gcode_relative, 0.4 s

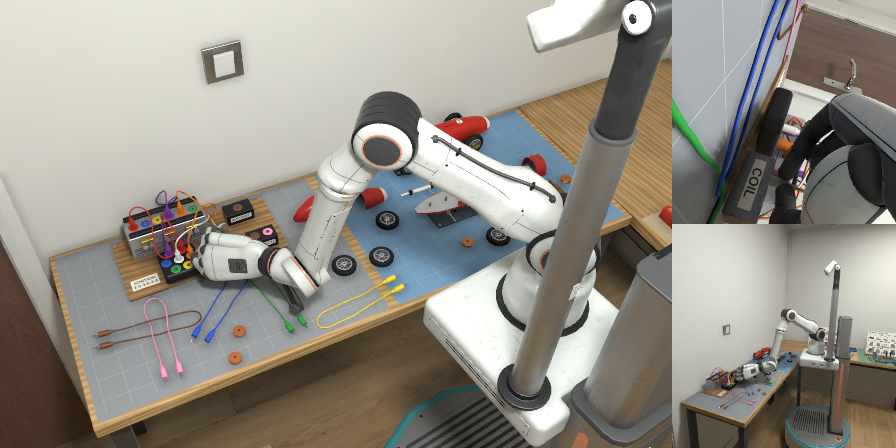R 641 414 56, 92 -17 -34, 21 98 7, 0, tips 21 53 155, 26 79 157, 9 64 89, -14 61 79, -32 59 72. Base. Camera -434 764 1269, 58 -36 -73, -54 -84 -1

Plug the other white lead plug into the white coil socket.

G91 G1 X-0.2 Y0.2 Z1.5 A0.0 B0.0 C0.0 S6.8
M100 (thumb) 2.0 -9.7 0.3
M100 (index) -1.3 10.9 0.0
M100 (middle) 0.0 -1.5 5.4
M100 (ring) 0.2 -3.3 4.2
M100 (little) 0.5 -2.0 4.1
